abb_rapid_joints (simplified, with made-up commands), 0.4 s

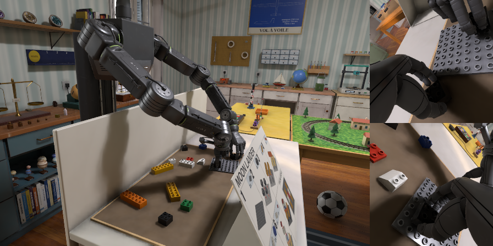R joints 50 8 -82 47 98 -48 -75, 489 34 35, 0 0 -100, -10 100 0, 26, tips 13 18 104, 20 56 105, 5 56 103, -9 36 47, -18 35 42. L joints 59 33 -105 63 102 -15 -32, 548 164 28, 0 0 -100, -68 74 0, 38, tips 13 -14 104, 20 -65 106, 5 -65 105, -8 -34 56, -18 -33 50. Torso joints 842. Base. Camera 643 -920 481, -30 91 -27, 95 32 3
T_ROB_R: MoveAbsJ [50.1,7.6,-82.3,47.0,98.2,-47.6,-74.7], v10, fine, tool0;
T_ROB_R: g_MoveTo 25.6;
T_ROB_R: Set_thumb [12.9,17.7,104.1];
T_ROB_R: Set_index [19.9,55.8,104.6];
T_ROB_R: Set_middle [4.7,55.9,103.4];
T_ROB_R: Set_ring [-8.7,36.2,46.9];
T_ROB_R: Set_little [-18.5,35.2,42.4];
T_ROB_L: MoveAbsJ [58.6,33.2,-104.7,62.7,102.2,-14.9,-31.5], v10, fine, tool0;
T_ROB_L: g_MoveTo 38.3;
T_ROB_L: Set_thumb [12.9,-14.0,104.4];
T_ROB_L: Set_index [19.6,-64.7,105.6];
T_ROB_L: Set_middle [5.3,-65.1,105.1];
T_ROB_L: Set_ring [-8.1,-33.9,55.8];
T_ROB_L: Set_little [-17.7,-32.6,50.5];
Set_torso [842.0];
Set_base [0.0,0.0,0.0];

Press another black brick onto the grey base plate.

T_ROB_R: MoveAbsJ [49.2,6.3,-81.8,43.8,98.9,-47.7,-77.1], v40, fine, tool0;
T_ROB_R: g_MoveTo 10.6;
T_ROB_R: Set_thumb [15.6,46.7,94.5];
T_ROB_R: Set_index [17.7,42.8,101.1];
T_ROB_R: Set_middle [4.3,44.1,99.7];
T_ROB_R: Set_ring [-9.0,35.6,46.6];
T_ROB_R: Set_little [-18.1,35.2,42.4];
T_ROB_L: MoveAbsJ [58.3,33.0,-103.8,62.0,102.9,-15.6,-32.8], v10, fine, tool0;
T_ROB_L: g_MoveTo 28.7;
T_ROB_L: Set_thumb [12.9,-19.0,104.4];
T_ROB_L: Set_index [19.6,-58.7,105.6];
T_ROB_L: Set_middle [5.3,-60.1,105.1];
T_ROB_L: Set_ring [-8.2,-33.3,55.7];
T_ROB_L: Set_little [-17.5,-32.6,50.6];
Set_torso [841.0];
Set_base [0.3,0.0,0.0];
